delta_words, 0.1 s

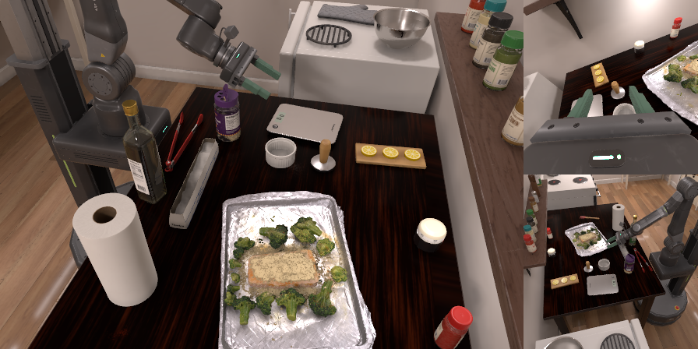R 23 542 922, 85 45 -25, -37 19 -91, 67. Base. Camera 786, 0 68 73, 100 0 0

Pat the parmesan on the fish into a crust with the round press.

R right 35 down 18 near 17 tipnear 2 ccw 7 tipleft 6 B500500500
